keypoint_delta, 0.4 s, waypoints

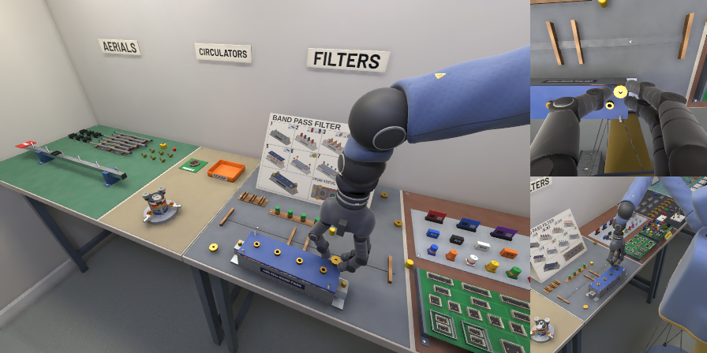R 169 482 359, 0 100 1, 87 1 -49, 21, tips 0 -22 176, 15 21 178, -15 21 178. Camera 577, 0 57 82, 100 0 0

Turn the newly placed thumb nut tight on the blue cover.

R499500499498501467505500529t500500500i500500500m500499500
